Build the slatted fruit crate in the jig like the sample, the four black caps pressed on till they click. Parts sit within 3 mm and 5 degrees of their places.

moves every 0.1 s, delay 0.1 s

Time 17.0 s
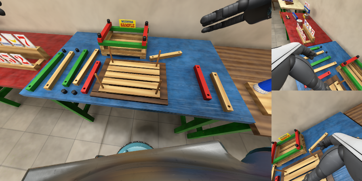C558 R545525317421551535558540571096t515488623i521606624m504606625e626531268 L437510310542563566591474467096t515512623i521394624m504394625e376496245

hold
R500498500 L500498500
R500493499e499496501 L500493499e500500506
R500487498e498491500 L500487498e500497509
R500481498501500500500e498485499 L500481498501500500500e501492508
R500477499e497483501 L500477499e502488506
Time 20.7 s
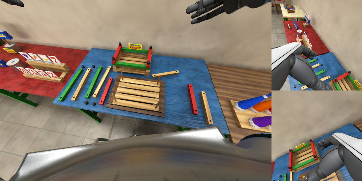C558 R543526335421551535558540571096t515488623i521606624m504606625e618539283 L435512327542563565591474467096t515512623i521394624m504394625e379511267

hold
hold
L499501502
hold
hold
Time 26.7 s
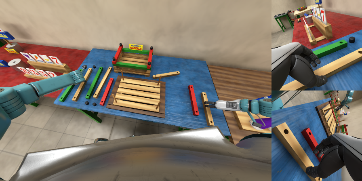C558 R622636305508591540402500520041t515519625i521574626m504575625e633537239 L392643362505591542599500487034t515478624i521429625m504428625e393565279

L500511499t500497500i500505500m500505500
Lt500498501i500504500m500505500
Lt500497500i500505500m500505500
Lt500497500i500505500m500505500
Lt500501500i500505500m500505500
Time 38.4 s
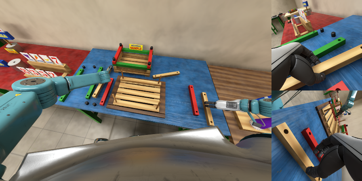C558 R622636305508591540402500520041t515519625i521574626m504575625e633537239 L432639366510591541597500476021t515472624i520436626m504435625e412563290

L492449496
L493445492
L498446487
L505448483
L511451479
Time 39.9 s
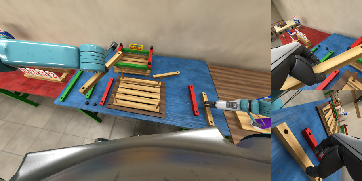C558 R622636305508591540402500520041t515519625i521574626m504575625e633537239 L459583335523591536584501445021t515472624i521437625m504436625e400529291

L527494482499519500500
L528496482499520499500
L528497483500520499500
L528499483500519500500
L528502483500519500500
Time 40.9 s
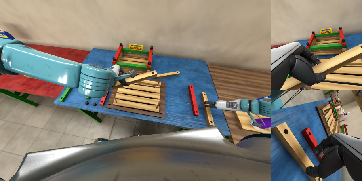C558 R622636305508591540402500520041t515519625i521574626m504575625e633537239 L489587316541591512527500404021t515472624i521437625m504436625e405531295

L520523489500519500500
L517526491500519500500
L513529494500519500500
L509531496500518500500
L505530498499516500500
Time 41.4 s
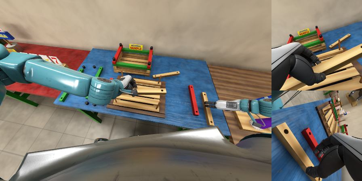C558 R622636305508591540402500520041t515519625i521574626m504575625e633537239 L498601311542591497492501400021t515472624i521437625m504436625e406539294

L502524500500512499500
L500513500500506499500
hold
hold
L500500500
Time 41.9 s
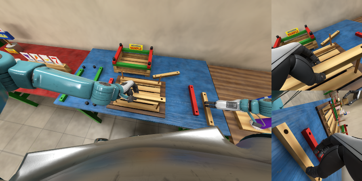C558 R622636305508591540402500520041t515519625i521574626m504575625e633537239 L498608311542590492481500402021t515472624i521437625m504436625e404542293

L500502501499500501500
L500504501499499502500
L501506501499499502500
L501507500499499502500
L500507500
L500507500
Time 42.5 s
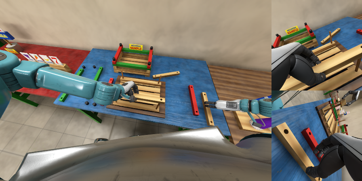C558 R622636305508591540402500520041t515519625i521574626m504575625e633537239 L499611311539592491482498402021t515472624i521437625m504436625e406543294

L500507500
L500507500t502484495i499510497
L500504500
L500501500
hold
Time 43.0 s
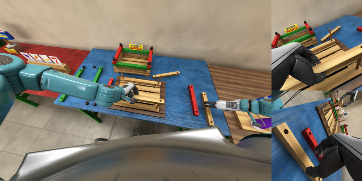C558 R622636305508591540402500520041t515519625i521574626m504575625e633537239 L499614311539592491482498402021t515472624i521436625m504436625e406546294

hold
L500506501
L500514502501500499500
L500521501
L499525501
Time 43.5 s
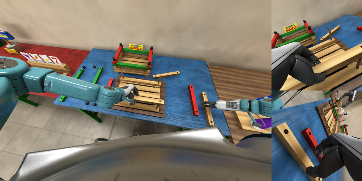C558 R622636305508591540402500520041t515519625i521574626m504575625e633537239 L499619311540591492482499402021t515472624i520437625m504436625e406550293

L500523501
L501517501e498526490
L503513500e491546477
L501513500e489566459
L500513500e495574445
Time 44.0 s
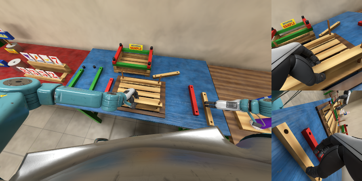C558 R622636305508591540402500520041t515519625i521574626m504575625e633537239 L500628311540591491482499402021t515472624i520437625m504436625e404570283

L497511501500500500500e501554454
Le501524477
L499501501
hold
hold
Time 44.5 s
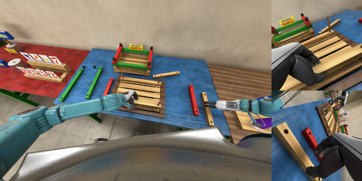C558 R622636305508591540402500520041t515519625i521574626m504575625e633537239 L499631312540591491482499402021t515472624i520437625m504436625e404584271

hold
R500502501497500500500t500502500i500499500 L500504501499500500500
R500504501492500501500t500506499i500496499m500499500 L501509502497500500500
R500506502488500502500t500502500i500498500 L501513502497500501500
R500507503486500503500t500504499i500497499 L500514502498500501500
R501507503487499502500t500508498i500495499m500497499 L500513501
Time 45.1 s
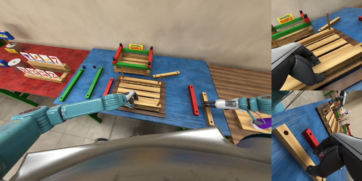C558 R622638305506596528402500520036t515522624i521572625m504574625e632538247 L499635312539591488482495402021t515473624i520437625m504436625e405585271

R500508502489499502500t500499500i500501500m500498500 L500510500t501488497i500507498m500503499
R500512501494500501500i500502501 L500506500t500496499i500502499m500501499
R500515500m500500501 Lt500501500i500499500m500499500
R500513500 Lt500501500i500499500m500499500
R500509500500500500500t500502500i500497500m500498500 Lt500501500i500498500m500498500
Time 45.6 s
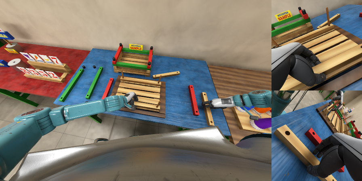C558 R622644305504599516402500520035t515522624i521572626m504572625e631541256 L499639312539591488482495402024t515475624i521436625m504435625e406586271

R500505500t500505500i500494500m500495500 Lt500502500i500497500m500497500
R500502500499500500500 Lt500505500i500493500m500493501
R500500500500500500500t500504500i500494500m500495500 Lm500492501
Rt500504500i500494500m500495500 Lt501502500m500492501
Rt500501500i500499500m500495500 Lm500496500
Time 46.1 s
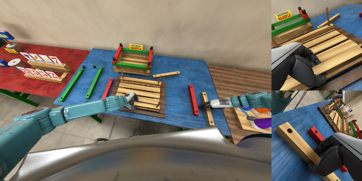C558 R622646305504599515402500520024t515527624i521565626m504566625e631542256 L499639312539591488482495402035t515479624i521429625m504428625e406586271

Rt499500500i500498499m499500500 Lm501500500
Rt500506498i500495498m500499499
Rt501513497i500491498m500498499 Lm500501500
Rt502517495i499489497m501495498 L500497500
Rt502516496i499489497 L500486500
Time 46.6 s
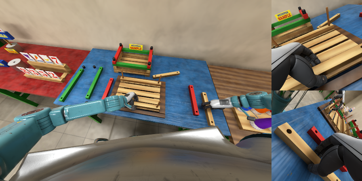C558 R622646305504599516402500520022t515527624i521563626m504565625e631542256 L499639312539591488482495402036t515479624i521428625m504427625e406586271

Rm500495498 L499475499
L499469496499499496500
L498467493498497491500
L497468489497496486500
L496469486496496483500
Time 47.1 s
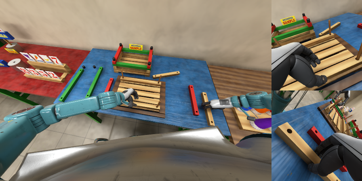C558 R622646305503599516402500520021t515528624i521563626m504564625e631542256 L498623309550586487485494401036t515479624i521428625m504427625e400582270

L496470486496496481500
L496471486496497481500
L497472487496498481500
L497474488497499481500
L497476489498499480500
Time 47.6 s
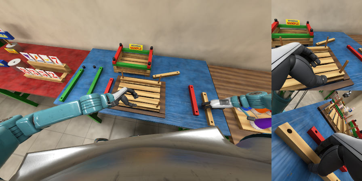C558 R622646305503599516402500520021t515528624i521563626m504564625e631542256 L497606301577562485487492401036t515479624i521428625m504427625e389581259

L497478491498500480500e487501476
L497481493499501480500e492505475
L497484495499501480500e495507475
L497488496500502481500e497506479
L497490496501502481500
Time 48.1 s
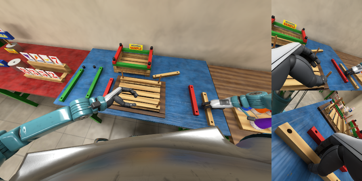C558 R622646305503599516402500520021t515528624i521563626m504564625e631542256 L496595298593531482483495402036t515479624i521428625m504427625e384583247

L497491497501502480500
L497493497501503480500
L496494498501503481500
L496493497501503481500
L497492495500503481500
